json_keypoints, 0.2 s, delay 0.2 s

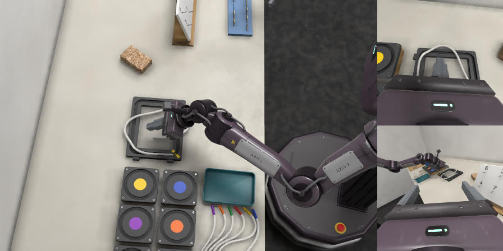R 505 -248 221, 30 94 -15, 93 -32 -17, 110. L 720 233 73, 74 13 -66, 17 -99 0, 0. Camera 477 867 1467, 8 -43 -90, -97 -26 3
{"right": {"points": [469.1, -360.8, 238.8, 444.3, -226.7, 232.0, 565.4, -268.4, 210.0]}, "left": {"points": [630.8, 217.7, 152.1, 721.6, 223.2, 73.2, 718.3, 242.9, 73.2]}}

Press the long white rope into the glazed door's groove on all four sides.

{"right": {"points": [469.0, -360.9, 238.8, 444.2, -226.9, 231.8, 565.3, -268.6, 210.0]}, "left": {"points": [641.5, 217.2, 144.0, 731.8, 239.5, 67.6, 725.2, 258.4, 67.9]}}
